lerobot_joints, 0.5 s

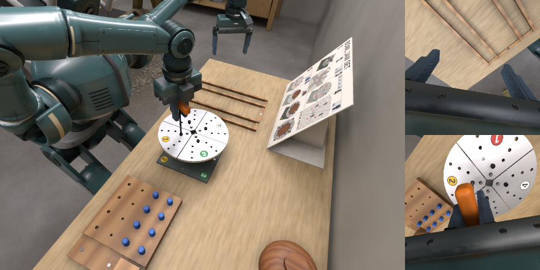R joints 149 13 -124 101 -34 73 89, 369 -30 191, 1 1 -100, 47 88 1, 17. L joints 149 65 -125 105 -63 104 158, 381 349 203, 0 1 -100, -84 -54 -1, 106. Torso joints 256. Base. Camera 592 -429 617, -24 62 -75, 91 41 5
{"right_j1.pos": 149.1, "right_j2.pos": 13.0, "right_j3.pos": -123.6, "right_j4.pos": 101.1, "right_j5.pos": -34.0, "right_j6.pos": 72.9, "right_j7.pos": 89.3, "right_grip.pos": 16, "left_j1.pos": 149.0, "left_j2.pos": 64.8, "left_j3.pos": -124.8, "left_j4.pos": 104.9, "left_j5.pos": -63.5, "left_j6.pos": 103.9, "left_j7.pos": 158.3, "left_grip.pos": 97, "t1.pos": 256.2, "forward.pos": 0.0, "left.pos": 0.0, "turn_left.pos": 0.0}

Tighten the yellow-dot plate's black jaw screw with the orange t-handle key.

{"right_j1.pos": 147.9, "right_j2.pos": 13.6, "right_j3.pos": -121.4, "right_j4.pos": 100.2, "right_j5.pos": -35.2, "right_j6.pos": 75.2, "right_j7.pos": 132.4, "right_grip.pos": 0, "left_j1.pos": 149.1, "left_j2.pos": 64.9, "left_j3.pos": -124.8, "left_j4.pos": 105.1, "left_j5.pos": -63.5, "left_j6.pos": 103.9, "left_j7.pos": 158.4, "left_grip.pos": 97, "t1.pos": 256.4, "forward.pos": -0.1, "left.pos": 0.1, "turn_left.pos": 0.0}
